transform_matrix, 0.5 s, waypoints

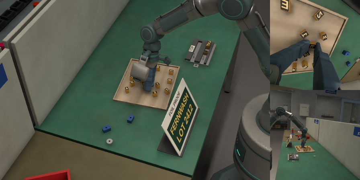R 550 -161 28, 8 28 -96, 30 91 29, 18. Base. Camera 547 1064 1225, 3 -71 -70, -100 -2 -3
matrix: -0.952 0.296 0.079 0.550 0.306 0.910 0.280 -0.161 0.011 0.290 -0.957 0.028; gripper: 0.018
base: 0.000 0.000 0.000

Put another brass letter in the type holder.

matrix: -0.952 0.297 0.078 0.549 0.307 0.910 0.281 -0.161 0.013 0.291 -0.957 0.036; gripper: 0.012
